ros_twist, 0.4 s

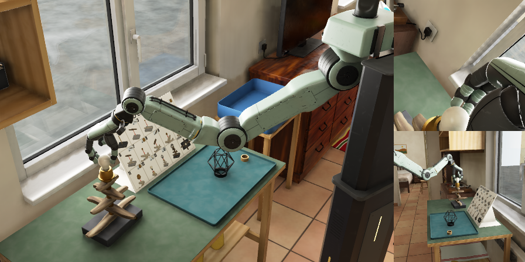R 470 668 312, -1 0 -100, 72 70 -1, 37, tips 19 27 149, 31 83 149, 8 83 150, -13 51 68. Base. Camera -765 1050 1196, 72 -45 -53, -53 -85 0

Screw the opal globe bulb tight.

twist: {linear: {x: 0.002, y: 0.000, z: 0.002}, angular: {x: 0.00, y: 0.00, z: -1.41}}
gripper: {position: 0.022}
thumb: {thumb_x: 0.000, thumb_y: 0.000, thumb_z: 0.000}
index: {index_x: 0.000, index_y: 0.000, index_z: 0.000}
middle: {middle_x: 0.000, middle_y: 0.000, middle_z: 0.000}
ring: {ring_x: 0.000, ring_y: 0.000, ring_z: 0.000}
cmd_vel: {linear: {x: 0.000, y: 0.000}, angular: {z: 0.000}}
